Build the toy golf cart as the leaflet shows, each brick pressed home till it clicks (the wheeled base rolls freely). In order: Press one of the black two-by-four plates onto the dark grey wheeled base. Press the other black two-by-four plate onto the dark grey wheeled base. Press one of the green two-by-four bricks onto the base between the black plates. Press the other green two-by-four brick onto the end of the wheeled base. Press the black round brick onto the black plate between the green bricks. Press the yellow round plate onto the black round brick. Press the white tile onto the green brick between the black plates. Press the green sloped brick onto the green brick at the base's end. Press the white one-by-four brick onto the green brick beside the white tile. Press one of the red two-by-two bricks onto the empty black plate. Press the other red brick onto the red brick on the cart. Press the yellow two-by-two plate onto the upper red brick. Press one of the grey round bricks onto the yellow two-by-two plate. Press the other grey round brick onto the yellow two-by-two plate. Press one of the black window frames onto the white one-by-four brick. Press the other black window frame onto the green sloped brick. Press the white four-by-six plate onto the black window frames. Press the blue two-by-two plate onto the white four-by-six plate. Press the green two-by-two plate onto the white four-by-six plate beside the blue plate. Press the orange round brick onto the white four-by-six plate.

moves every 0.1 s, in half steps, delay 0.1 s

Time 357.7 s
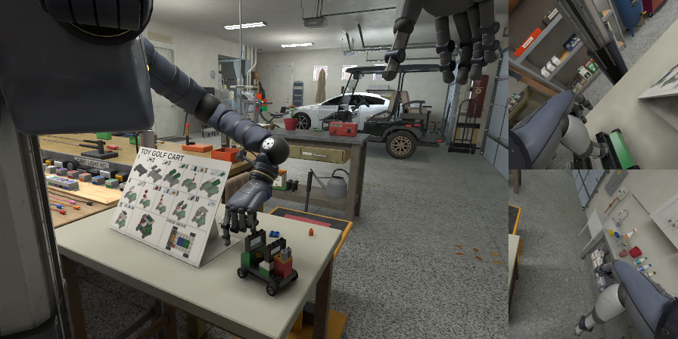C514 R556497347500600500592500540096t515488623i521606624m504606625r487607622l472604602e496437265 L494588412500600500568500573049t515497624i515409625m507457574r490460566l479462559e465517484

L498514500
L498518502
L497522504t503498501
L499526504t504497501
L499530506t505496501
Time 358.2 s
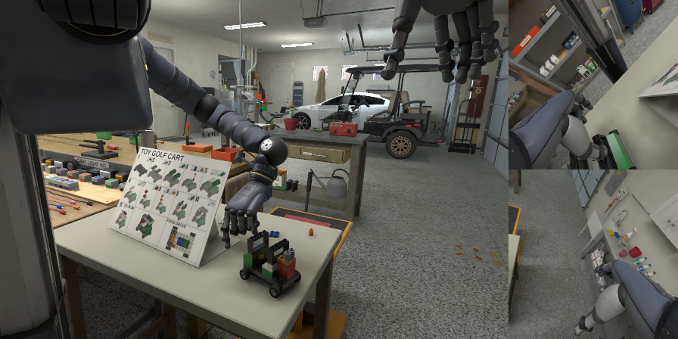C514 R555497346500600500592500540096t515488623i521606624m504606625r487607622l472604602e496437265 L494589411502600501568498573052t512499624i515409625m507457574r490460566l479462559e465518484

L504502503500500502500t506495501
L503500505t508494501
Lt505495501
Lt501499500
L496504499498500502500
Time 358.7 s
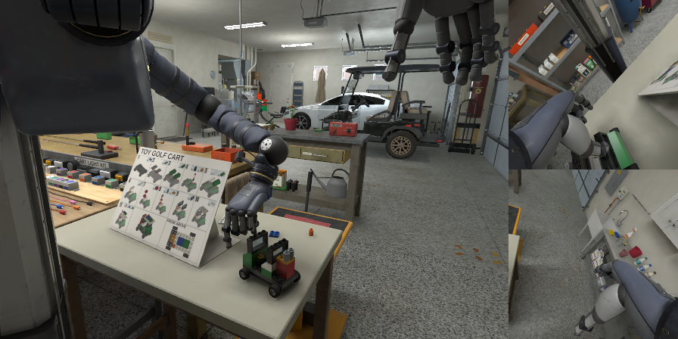C514 R556497347500600500592500540096t515488623i521606624m504606625r487607622l472604602e496437265 L494588411503600502568496573048t517495624i515409625m507457574r490460566l479462559e465517484

Lt499500500
L500502502
L502490502t499498501
L500478502
L500480500t499500500
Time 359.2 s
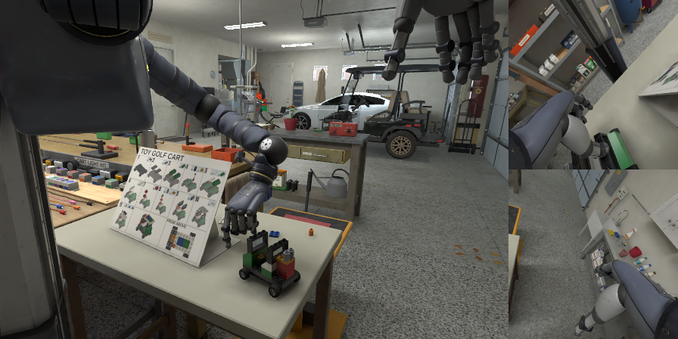C514 R556497347500600500592500540096t515488623i521606624m504606625r487607622l472604602e496437265 L494588411503600502568497573048t516496625i515409625m507457574r490460566l479462559e465517484

L498492500
Lt500501499
hold
Li501501500
L503500496500500502500
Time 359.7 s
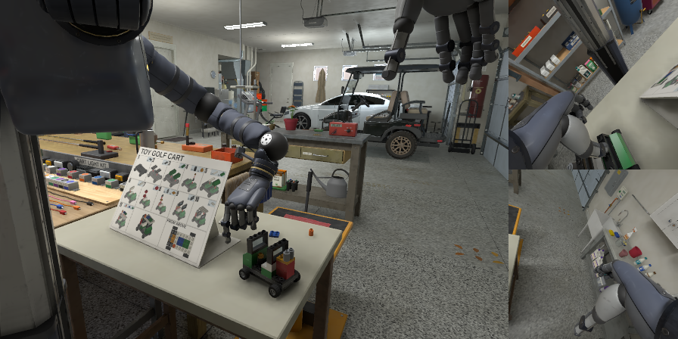C514 R555497347500600500592500540096t515488623i521606624m504606625r487607622l472604602e496437265 L494585411502600501568497573049t515496624i515409625m507457574r490460566l479462559e465516485

L506500491
L508500487497500504500
L506500489
L503502492500500502500
L502506498
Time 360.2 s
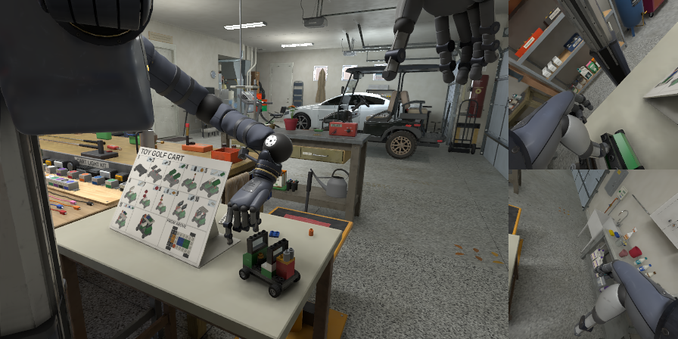C514 R556497347500600500592500540096t515488623i521606624m504606625r487607622l472604602e496437265 L495585409500600500568500573048t515497624i515410625m507457574r490460566l479462559e467517483

hold
hold
hold
L498502500
L498504500
L500508500
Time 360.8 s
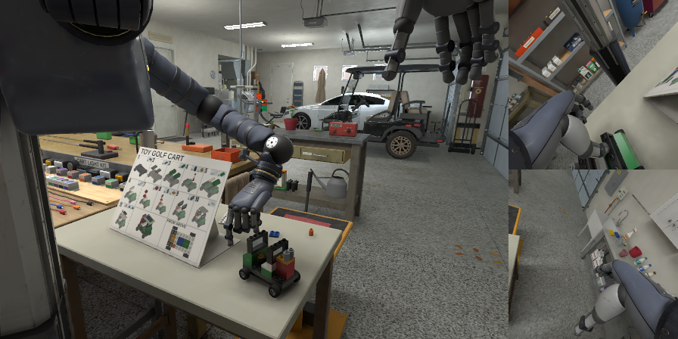C514 R556497347500600500592500540096t515488623i521606624m504606625r487607622l472604602e496437265 L496586409500600500568500573048t515497624i515410625m507457574r490460566l479462559e467518482

L500510500
L498510500
L498514500
L498516500t500499501
L498520502
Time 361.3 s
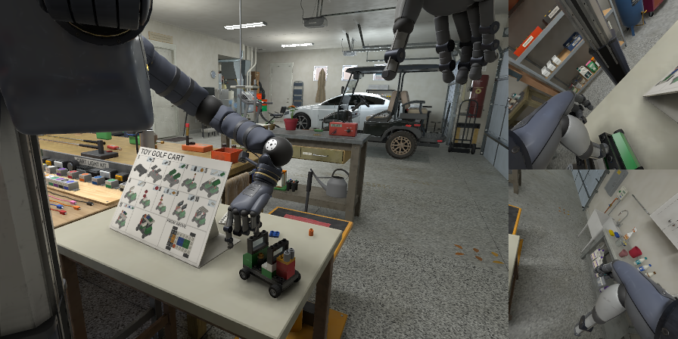C514 R555497347500600500592500540096t515488623i521606624m504606625r487607622l472604602e496437265 L496588409501600501568499573049t515497624i515410625m507457574r490460566l479462559e467518481

L498524502
L497528504t501497501
L497530506t502496501
L504500503500500502500t504495501
L504500503t505495502
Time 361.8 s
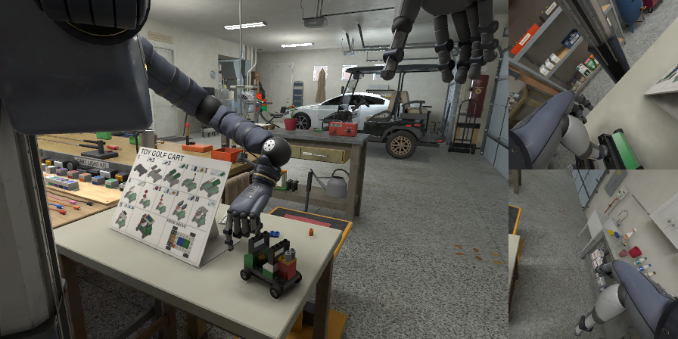C514 R555497346500600500592500540096t515488623i521606624m504606625r487607622l472604602e496437265 L496588408503600502568496573051t512499624i515410625m507457574r490460566l479462559e467518481

Lt503496501
hold
L496504501498500502500
hold
L498502500
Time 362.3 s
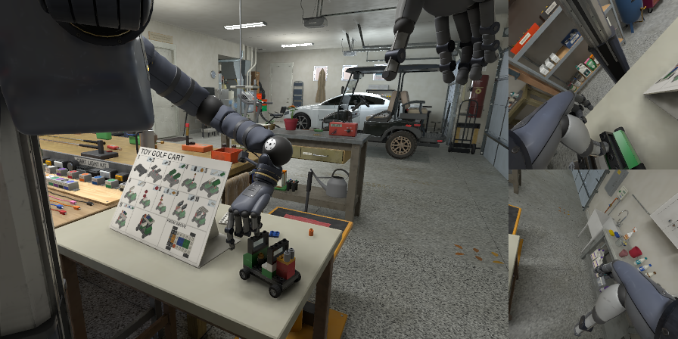C514 R555497347500600500592500540096t515488623i521606624m504606625r487607622l472604602e496437265 L496588408503600502568496573047t516496625i515410625m507457574r490460566l479462559e467518481

L500490500
L500478500
L500482500t499500500
Lt499502499
hold
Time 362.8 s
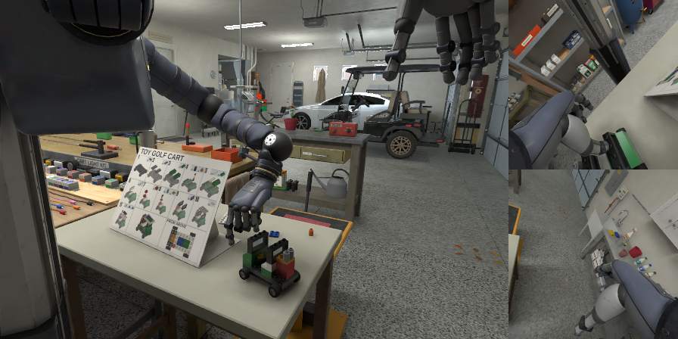C514 R556497347500600500592500540096t515488623i521606624m504606625r487607622l472604602e496437265 L496585408502600502568497573046t516494625i515410625m507457574r490460566l479462559e467517482

hold
L500484500
L500470500
L500474500
L498488500
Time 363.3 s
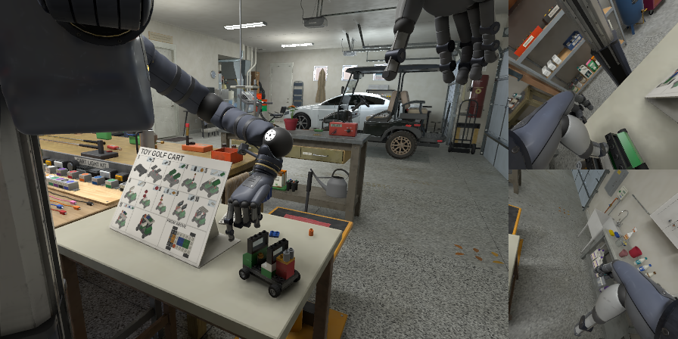C514 R556497347500600500592500540096t515488623i521606624m504606625r487607622l472604602e496437265 L496581408502600501568497573048t515496624i515410625m507457574r490460566l479462559e467516483

L500496500
hold
L500500500
hold
hold
Lt500502500i500497500
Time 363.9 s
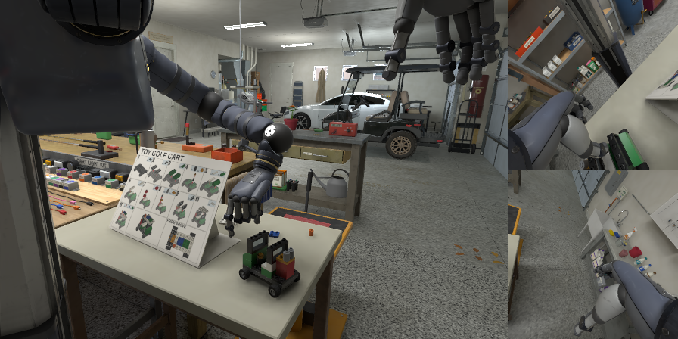C514 R556497347500600500592500540096t515488623i521606624m504606625r487607622l472604602e496437265 L496580408502600501568497573048t515496624i515410625m507457574r490460566l479462559e468515483

Lt500507500i500492500
Lt500512500i500489500
Lt500513499i500490499
Li500493498
Lt500504499
hold
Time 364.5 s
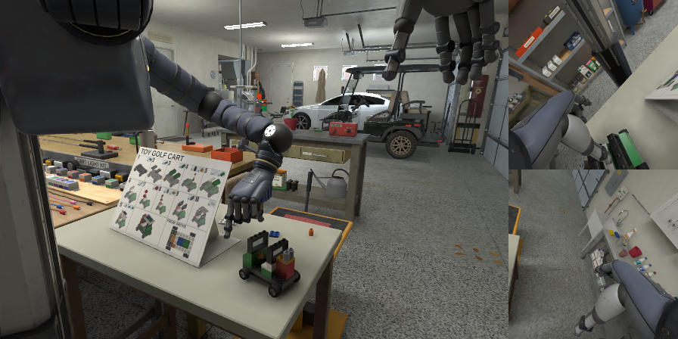C514 R556497347500600500592500540096t515488623i521606624m504606625r487607622l472604602e496437265 L496580408502600501568497573069t515511623i515397625m507457574r490460566l479462559e468515483

hold
L506504523501500504500t500496501i500503500
L515510551501498506500t500488501i500511500
L524522583501494506500t500487501
L528536608501488506500t500489498i500506497e474490530
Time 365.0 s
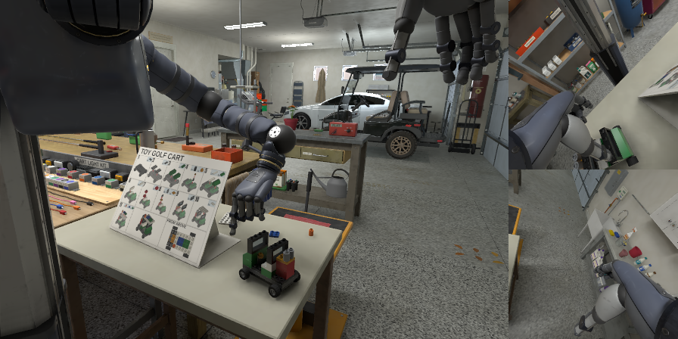C514 R556497347500600500592500540096t515488623i521606624m504606625r487607622l472604602e496437265 L498581413500600502568499574061t515507624i515405627m507457574r490460566l479462559e466515485

L519546621499476504500t500490493i500509487
L509550621500466500500t500488485i500511483
L491552618498456498500t501489485i501510486
L478550616499448496500t501489490i501509494
L465550616501444496500t500498498i500499500e409496547
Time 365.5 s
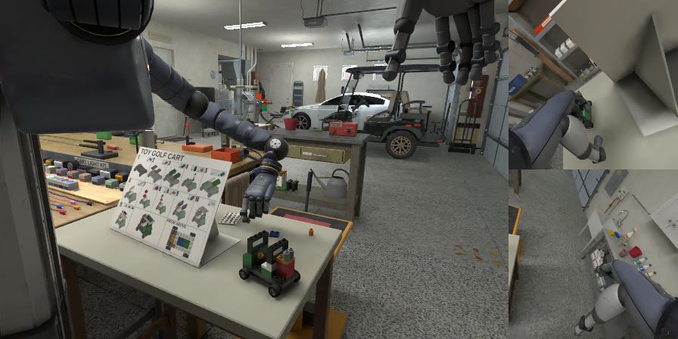C514 R556497347500600500592500540096t515488623i521606624m504606625r487607622l472604602e496437265 L500594448497600500541501591030t516485609i516424608m507457574r490460566l479462559e453515495

L458548614501440494500t500495498i501503499m500500499r500500499l500499499e405490542
L454546612501438494500t500496498i500503499m499500500r500500501l500499500e403492534
L454542612501438496500t500498498r500500501e411492523
L454540614500438498500m500500501r500500501e424494515
L456538612502440500500t501497499i501504498m500500499r500500498l501500499e435496509
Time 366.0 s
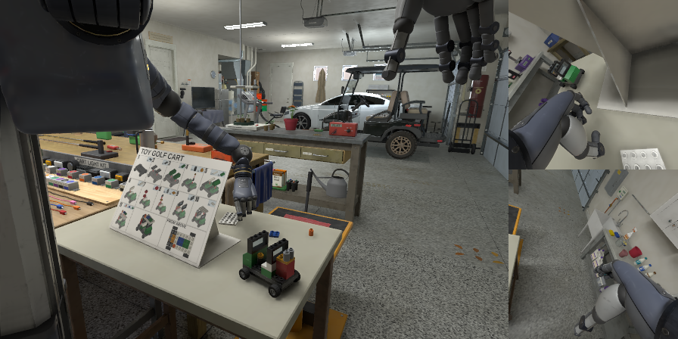C514 R555497347500600500592500540096t515488623i521606624m504606625r487607622l472604602e496437265 L490606476500600500491500600021t516479606i517428607m506457574r490460566l478461559e427513505

L465532597502450500500t500500501i500501500m500500501r500500499l501500501e455500502
L476524577500460500500t500497500i500504500m500500499r500500499l501500500e474504499
L487518552500474500500t500499500i500499501m500500501r500500501l500500501
L492512533500484500500t500499500
L499506516
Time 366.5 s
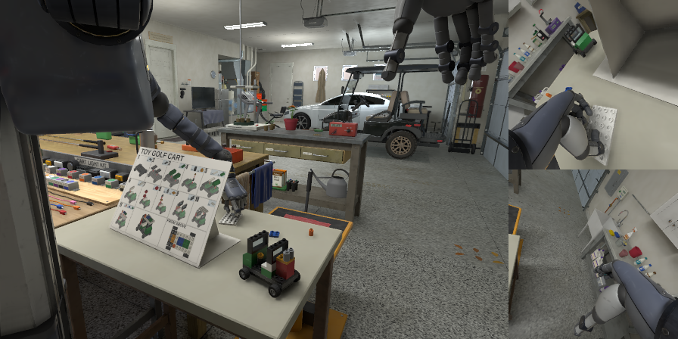C514 R555497347500600500592500540096t515488623i521606624m504606625r487607622l472604602e496437265 L481614501500600500449500586018t517476606i517431607m506457574r490460566l479461559e416514506

L499502504500498500500
hold
hold
L498504500
L498508500
L498510498
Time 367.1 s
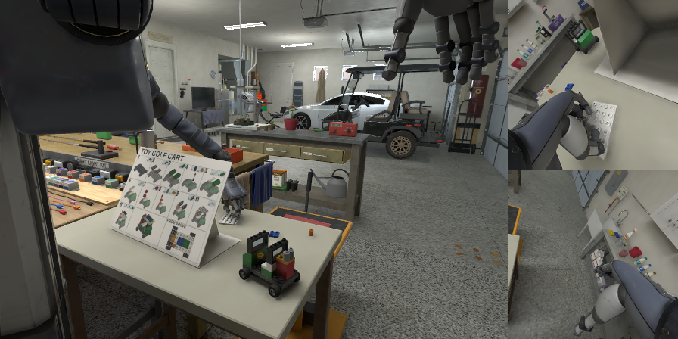C514 R556497347500600500592500540096t515488623i521606624m504606625r487607622l472604602e496437265 L481615502500600500447500585018t516476606i517430607m506457574r490460566l479461560e416514505

L498512500
L500510500
L500506498
L500506500
L500506500
